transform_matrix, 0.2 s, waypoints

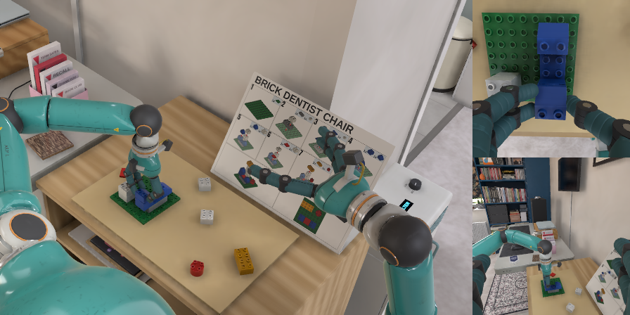R 388 -119 502, 31 95 -7, 95 -31 3, 126, tips 0 -75 146, 12 74 147, -12 74 147. L 486 281 79, 2 4 -100, -17 -98 -5, 25, tips 0 21 144, 12 -21 146, -12 -21 146. Base. Camera -302 -397 1140, 65 36 -67, 55 -83 9
right matrix: -0.003 0.949 0.314 0.388 0.074 -0.313 0.947 -0.119 0.997 0.026 -0.069 0.502; gripper: 0.126; thumb: 0.000 -0.075 0.146; index: 0.012 0.074 0.147; middle: -0.012 0.074 0.147
left matrix: 0.985 -0.169 0.024 0.486 -0.170 -0.984 0.045 0.281 0.017 -0.048 -0.999 0.079; gripper: 0.025; thumb: 0.000 0.021 0.144; index: 0.012 -0.021 0.146; middle: -0.012 -0.021 0.146
base: 0.000 0.000 0.000

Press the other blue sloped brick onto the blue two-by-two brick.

right matrix: -0.002 0.950 0.314 0.389 0.074 -0.313 0.947 -0.118 0.997 0.025 -0.070 0.502
left matrix: 0.985 -0.169 0.020 0.486 -0.170 -0.984 0.045 0.281 0.012 -0.047 -0.999 0.069; gripper: 0.010; thumb: 0.000 -0.005 0.132; index: 0.012 0.000 0.138; middle: -0.012 0.000 0.138
